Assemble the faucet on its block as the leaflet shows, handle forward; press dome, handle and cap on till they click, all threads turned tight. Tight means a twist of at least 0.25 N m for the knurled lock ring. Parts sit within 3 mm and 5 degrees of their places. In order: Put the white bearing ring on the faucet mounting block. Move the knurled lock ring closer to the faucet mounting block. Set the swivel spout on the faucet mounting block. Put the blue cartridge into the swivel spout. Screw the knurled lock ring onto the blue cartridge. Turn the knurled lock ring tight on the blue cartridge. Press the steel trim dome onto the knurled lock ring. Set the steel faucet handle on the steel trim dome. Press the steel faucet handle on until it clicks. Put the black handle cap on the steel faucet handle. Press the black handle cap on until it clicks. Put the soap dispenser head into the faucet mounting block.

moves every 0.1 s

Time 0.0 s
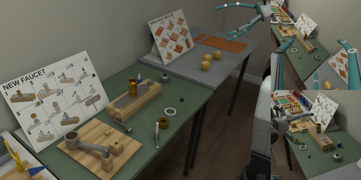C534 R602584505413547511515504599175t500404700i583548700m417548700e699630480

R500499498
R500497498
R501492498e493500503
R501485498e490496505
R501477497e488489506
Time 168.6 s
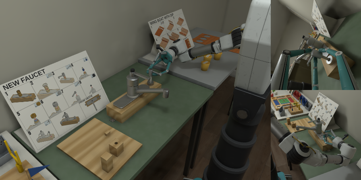C534 R520645511440516422509599514029t500475698i517508702m483508701e632600517

hold
R500507498
R501515498500501500500
R501522498
R501523498
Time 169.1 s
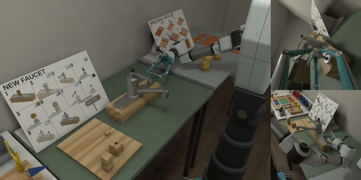C534 R520649511439516422509599514029t500475698i517508702m483508701e631602516

R500521498
R500517498
R500512499
hold
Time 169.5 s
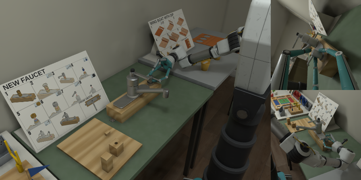C534 R520656511439516422509599513029t500475698i517508702m483508701e627604514

R500502498
hold
hold
R501500499t500502501i493499498m506499498
Rt500501501i498500500m502500500
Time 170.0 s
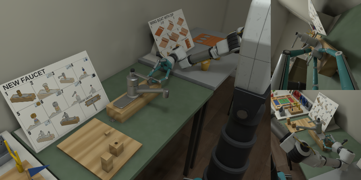C534 R520656511439516422509599514028t500476698i517508702m483507701e627605514

Rt500499500i500501500m500501500
R501499499t500497499i501502500m499502500
Rt500497500i501502500m498502500
Rt500497500i502502500m498502500
Rt500494500i505504499m495504499
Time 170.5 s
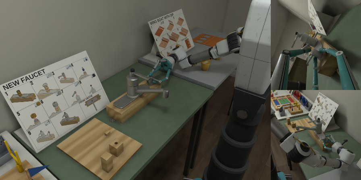C534 R520657511439516422509599514033t500473698i519509702m481508701e627605514

Rt500495500i507505498m493506498
Rt500498501i505504498m495504499
R506496505501500500500t500496501i504503499m496504500e502494505
R516491517504501500500t500491501i507505500m493505500e509488509
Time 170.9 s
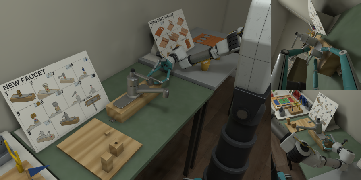C534 R521657511439516422509599514048t500467699i526514700m474514700e627604514

R520486523509502499500t500493500e522481514
R517481519515503498500t500498500m496502499
R511479510521503497500t500503500i501501499
R507478504524503496500
